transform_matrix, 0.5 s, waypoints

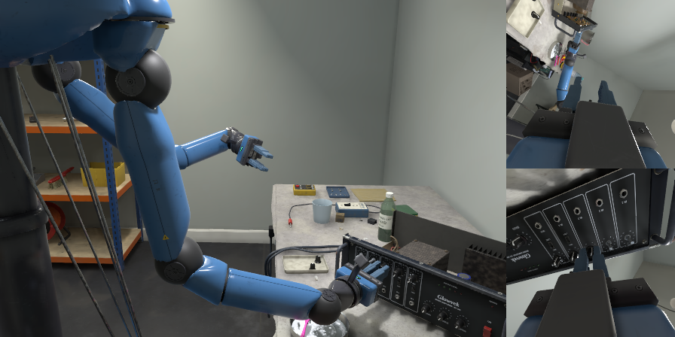R 565 -448 862, 100 0 0, 0 99 13, 13. L 606 3 1038, -17 -97 -17, 27 -21 94, 34. Base. Camera -276 -909 1393, 65 71 -28, 74 -67 0
right matrix: -0.005 -0.004 1.000 0.565 0.133 0.991 0.004 -0.448 -0.991 0.133 -0.005 0.862; gripper: 0.013
left matrix: 0.949 0.266 -0.166 0.606 -0.112 -0.210 -0.971 0.003 -0.294 0.941 -0.169 1.038; gripper: 0.034
base: 0.000 0.000 0.000

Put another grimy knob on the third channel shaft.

right matrix: -0.005 -0.001 1.000 0.574 0.132 0.991 0.002 -0.449 -0.991 0.132 -0.005 0.863; gripper: 0.000
left matrix: 0.949 0.263 -0.175 0.606 -0.118 -0.218 -0.969 0.002 -0.293 0.940 -0.176 1.038
base: 0.000 0.000 0.001
